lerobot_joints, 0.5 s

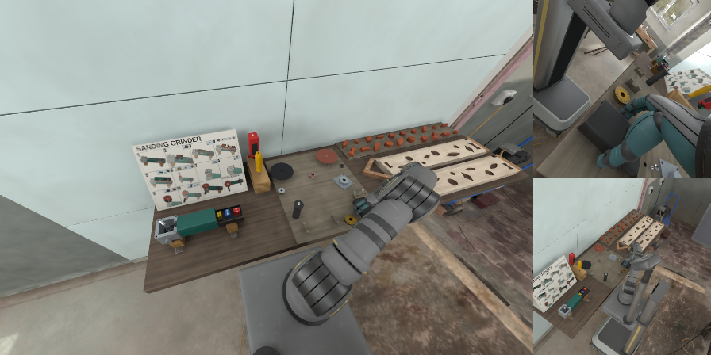R joints 70 56 9 65 10 92 -153, 270 -364 26, 0 0 -100, 5 100 0, 72, tips 12 -3 104, 18 81 105, 3 82 105. Torso joints 586. Base. Camera 14 137 675, 63 -17 -76, -27 -96 0
{"j1.pos": 70.2, "j2.pos": 56.2, "j3.pos": 8.8, "j4.pos": 65.3, "j5.pos": 9.9, "j6.pos": 91.6, "j7.pos": -153.1, "grip.pos": 89, "thumb_x.pos": 12.4, "thumb_y.pos": -3.2, "thumb_z.pos": 104.2, "index_x.pos": 17.9, "index_y.pos": 81.3, "index_z.pos": 105.3, "middle_x.pos": 3.3, "middle_y.pos": 81.6, "middle_z.pos": 105.0, "t1.pos": 586.3, "forward.pos": 0.0, "left.pos": 0.0, "turn_left.pos": 0.0}

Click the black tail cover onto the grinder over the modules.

{"j1.pos": 70.2, "j2.pos": 56.3, "j3.pos": 8.8, "j4.pos": 65.4, "j5.pos": 9.9, "j6.pos": 91.4, "j7.pos": -153.2, "grip.pos": 73, "thumb_x.pos": 12.5, "thumb_y.pos": 4.7, "thumb_z.pos": 104.2, "index_x.pos": 17.8, "index_y.pos": 74.8, "index_z.pos": 105.3, "middle_x.pos": 3.3, "middle_y.pos": 75.2, "middle_z.pos": 105.0, "t1.pos": 586.3, "forward.pos": -0.1, "left.pos": 0.1, "turn_left.pos": 0.0}
